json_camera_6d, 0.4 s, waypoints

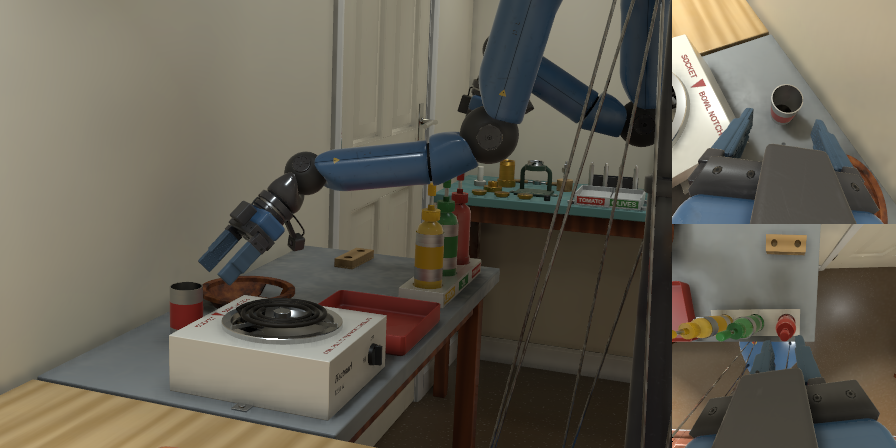R 276 -150 1978, -28 93 25, 22 -20 96, 32. L -199 75 1582, -66 73 -19, -47 -19 86, 84. Base. Camera 521, 2 -98 -21
{"right": {"position": [0.276, -0.150, 1.978], "rotation": [-0.936, -0.321, 0.147, 0.218, -0.197, 0.956], "gripper": 0.032}, "left": {"position": [-0.199, 0.075, 1.582], "rotation": [-0.590, -0.659, -0.467, -0.468, -0.193, 0.862], "gripper": 0.084}, "base": [0.000, 0.000, 0.000]}

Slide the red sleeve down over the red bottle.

{"right": {"position": [0.276, -0.150, 1.978], "rotation": [-0.936, -0.321, 0.148, 0.218, -0.197, 0.956], "gripper": 0.032}, "left": {"position": [-0.250, 0.127, 1.568], "rotation": [-0.591, -0.660, -0.465, -0.465, -0.192, 0.864], "gripper": 0.084}, "base": [0.000, 0.000, 0.000]}
